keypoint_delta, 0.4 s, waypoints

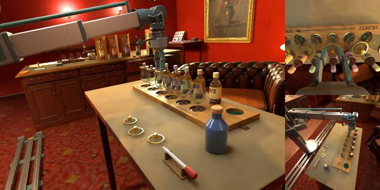R 70 157 883, 0 100 0, -44 0 90, 32. Base. Camera 309, -3 31 95, 100 9 0

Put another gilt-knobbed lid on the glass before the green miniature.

R481464474505500490495500511 B500500500
